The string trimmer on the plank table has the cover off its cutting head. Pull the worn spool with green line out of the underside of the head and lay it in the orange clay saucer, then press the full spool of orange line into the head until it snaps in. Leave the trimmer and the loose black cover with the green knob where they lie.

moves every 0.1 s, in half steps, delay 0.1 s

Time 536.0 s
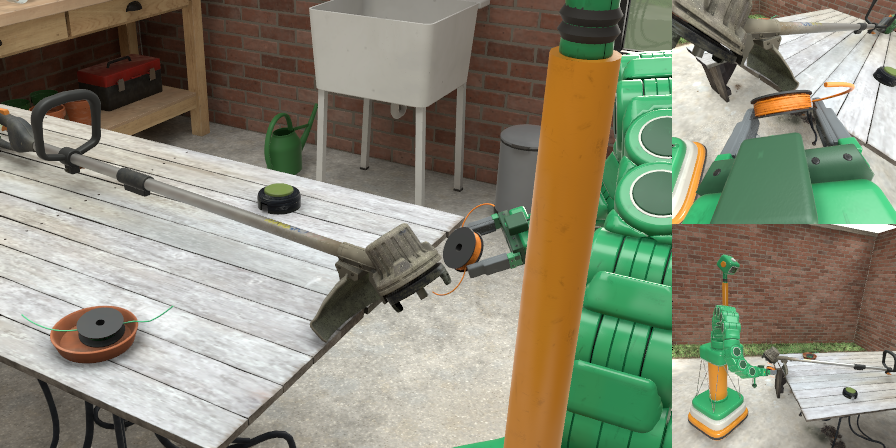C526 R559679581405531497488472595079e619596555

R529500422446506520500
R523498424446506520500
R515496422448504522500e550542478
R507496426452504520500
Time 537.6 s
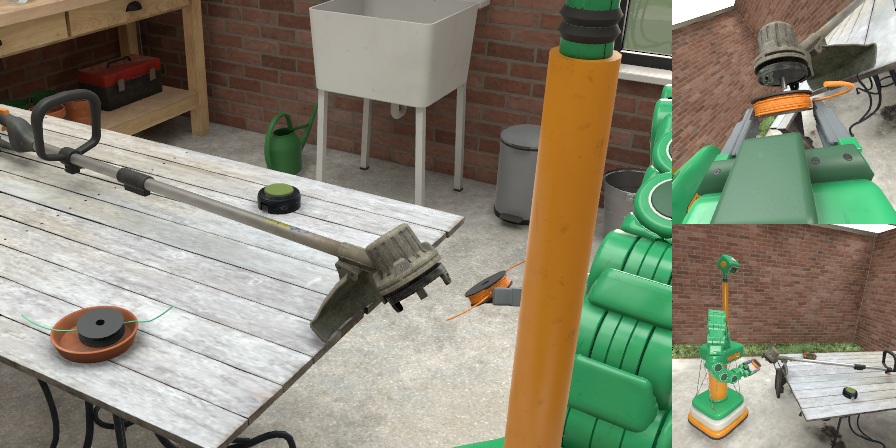C526 R561678546400492496493549587079e638616544

R458520482508510494500
R448522480508512494500
R444524480508510494500e476516496
R446520484506508494500e476516498
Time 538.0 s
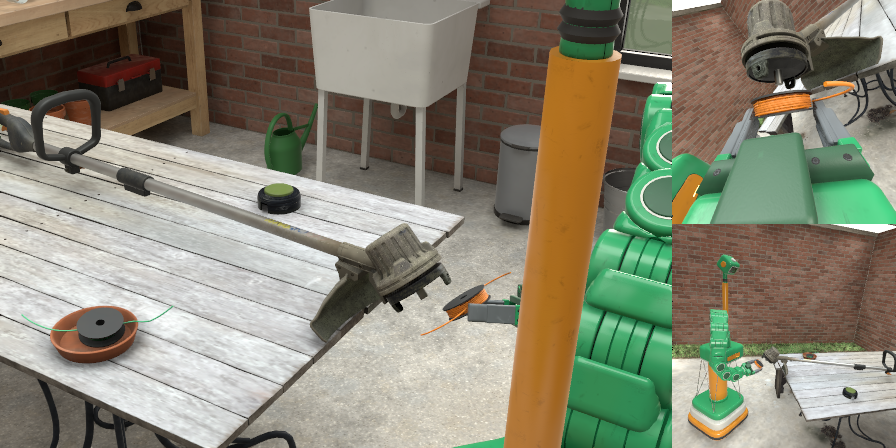C526 R549683541400496505503544590079e632620543

R452512488e474508502
R462502494502502498500
R470494498
R482492500
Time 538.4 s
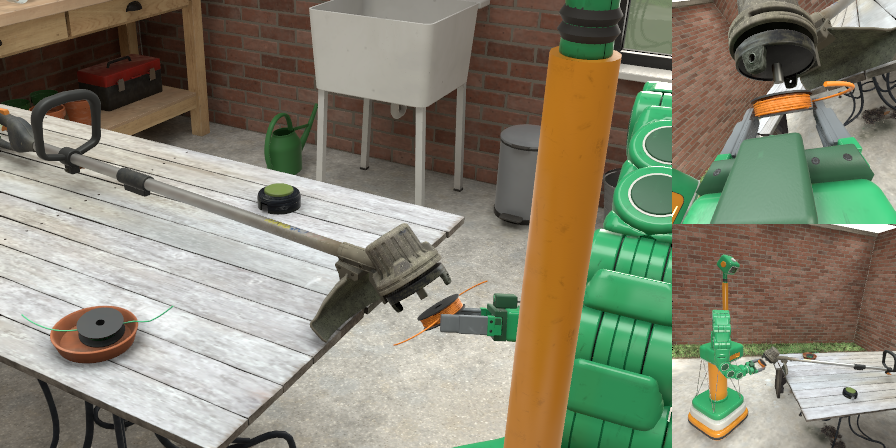C526 R541685540400498508506542591079e628622543

R492494502
hold
hold
hold
R498498500
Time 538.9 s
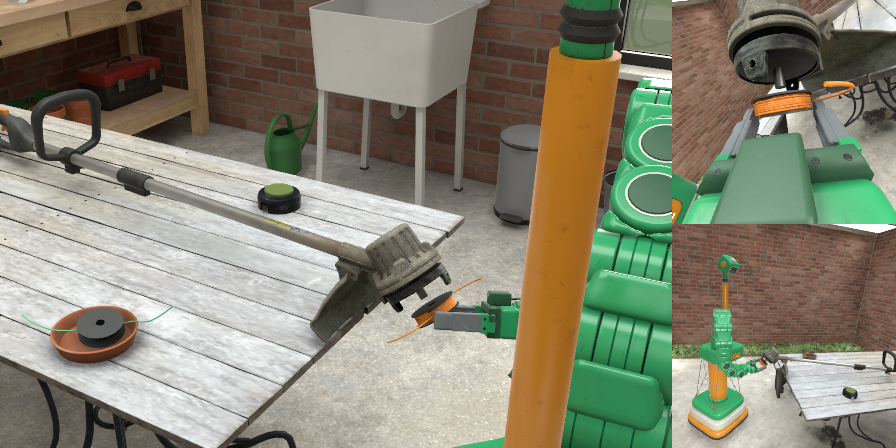C526 R539684540400498507506542591079e626621544

R494496502
R492494504
R492492504
R494492504
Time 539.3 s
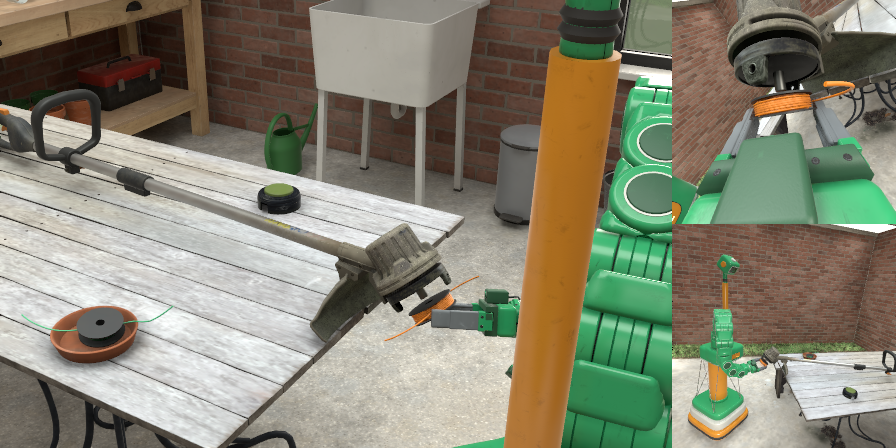C526 R537683541400498507506542591079e624619544

R496492504
R496492504
R494492504
R494492504
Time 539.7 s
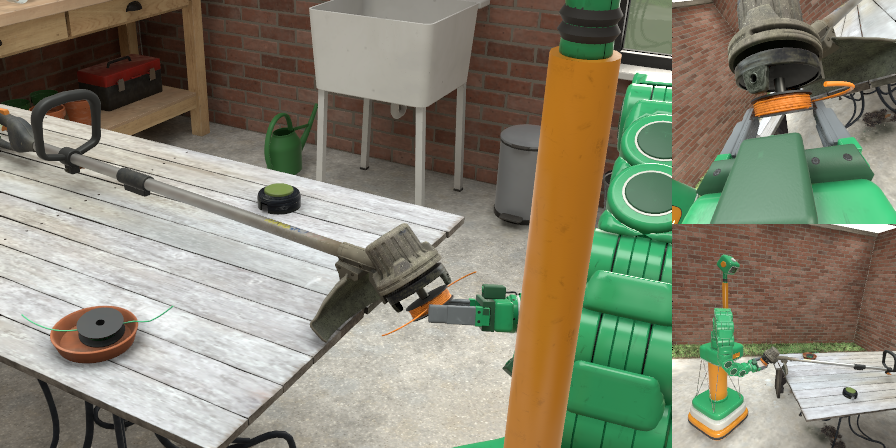C526 R537681542400498507506542591079e623618544

R500500500
hold
hold
hold
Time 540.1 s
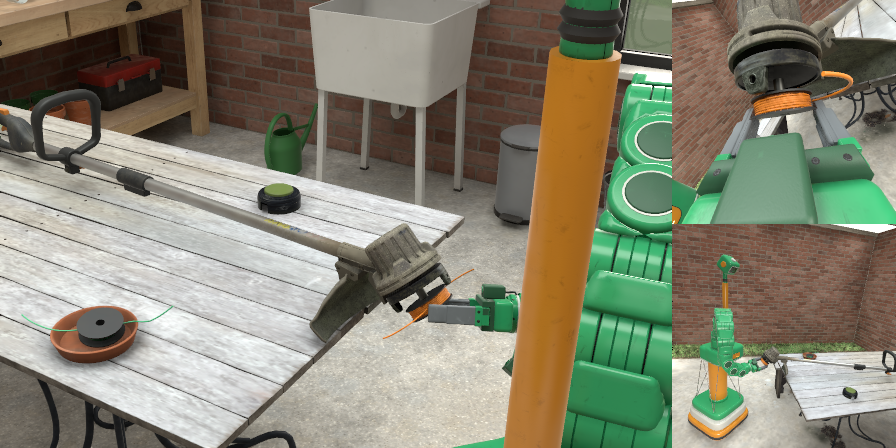C526 R537681542400498508506542591079e623618544

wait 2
R498496500
R496492502
R496492502
R496494502
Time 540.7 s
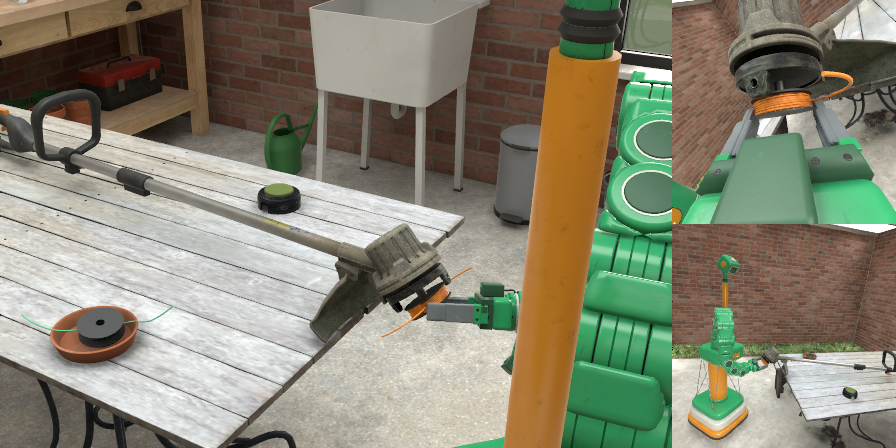C526 R536680542400498507506542591079e622617544

R498496502
R500498502
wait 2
R502502498
R504506496
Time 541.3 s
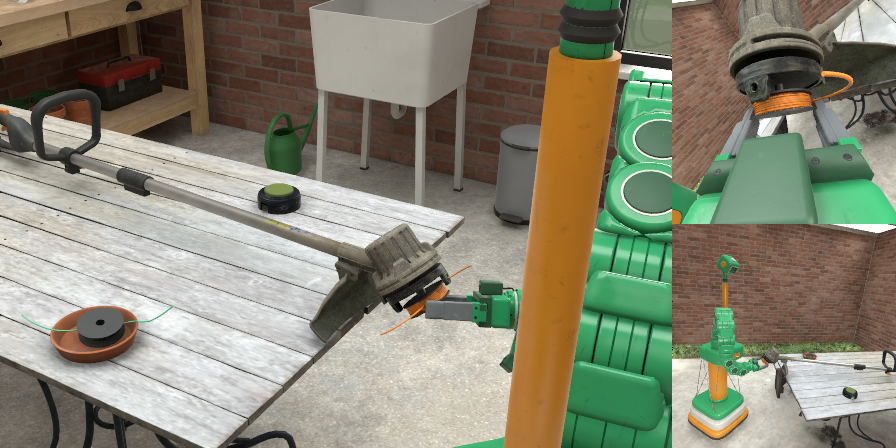C526 R536680542400498507506542591079e622616545

R504504498
hold
hold
hold
R498496502
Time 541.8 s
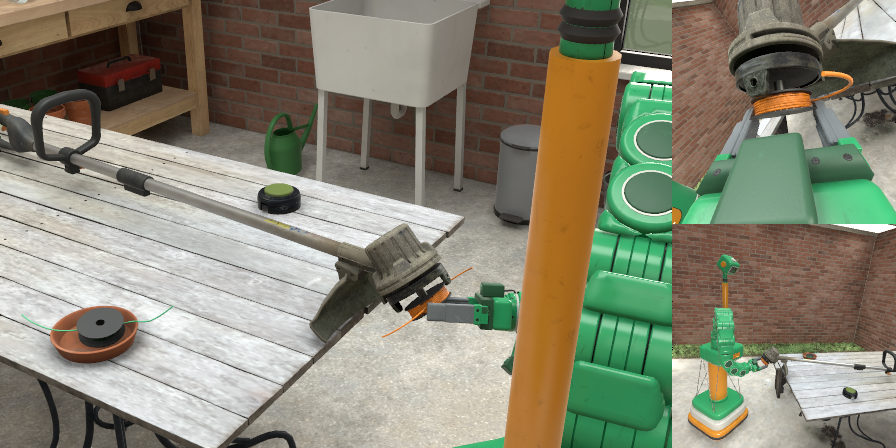C526 R536681542400498507506542591079e622617545

R496492502
R494492504
R494492504
R496492504
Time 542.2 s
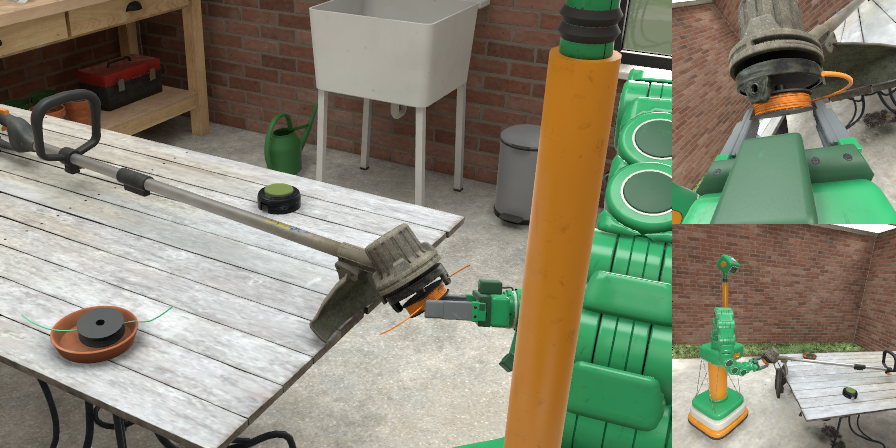C526 R535679542400498507506542591079e621616545

R496492504
R496492504
R496492504
R500500500
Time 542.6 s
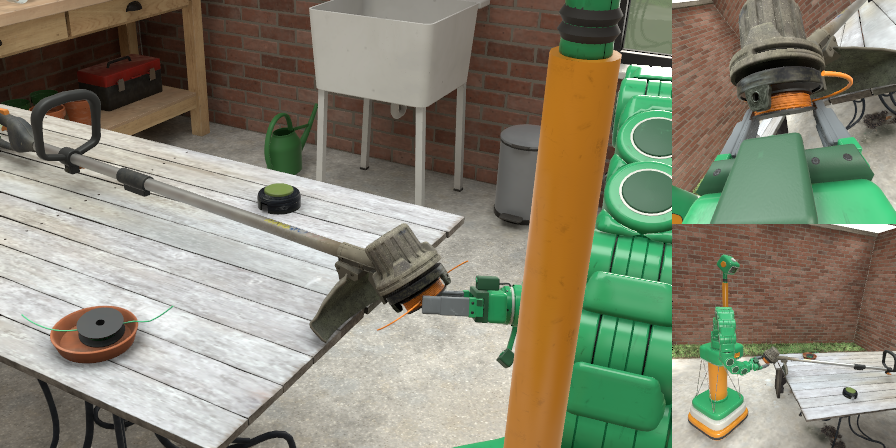C526 R534678543400498507506542591079e620614545

hold
hold
hold
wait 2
R500496502
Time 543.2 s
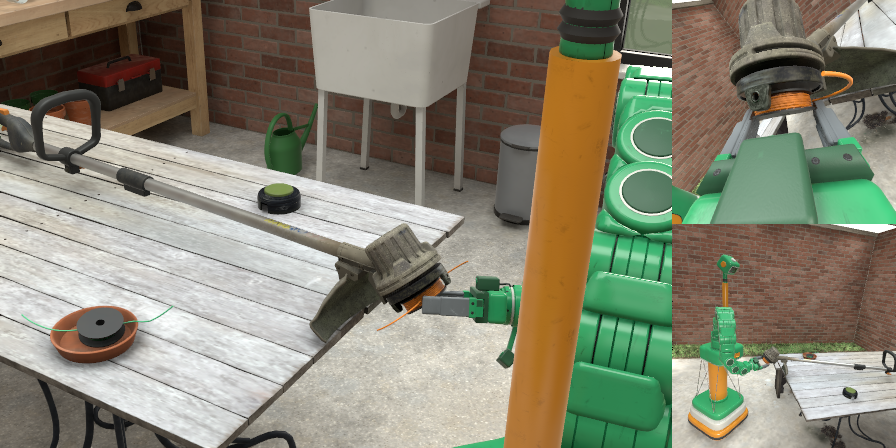C526 R534678543400498508506542591079e620615545

R498494502
R496492504
R496492502
R498494502
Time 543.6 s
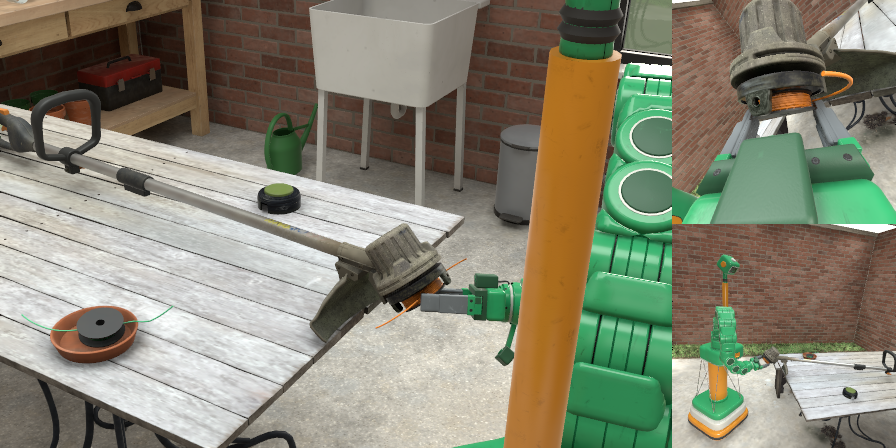C526 R534677544400498507506542591079e619614545

R500498500500500500500
R500498500
hold
R502502498
R504504498
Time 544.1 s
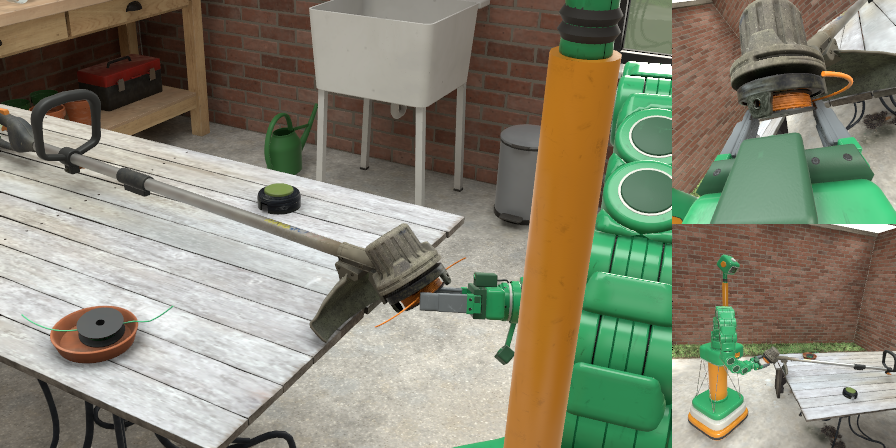C526 R533677544400498507506542591079e619613545

R504504498
hold
hold
R500498500
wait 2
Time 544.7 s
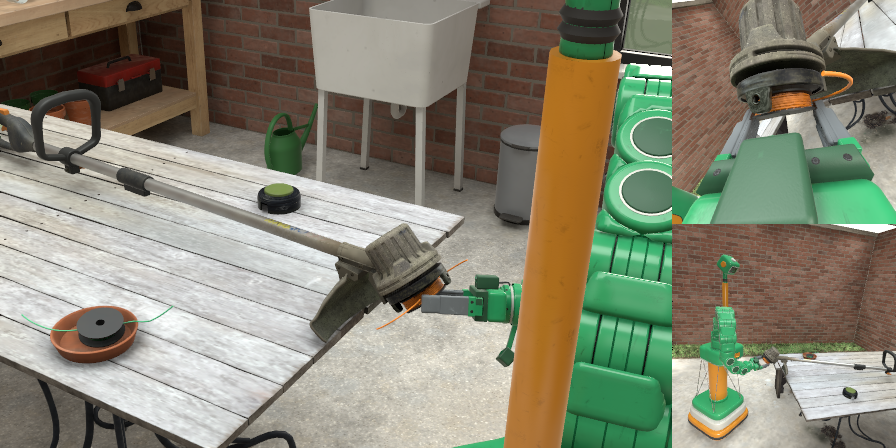C526 R534678543400498507506542591079e619614545

R498496502
R498494502
R496494502
R496494502
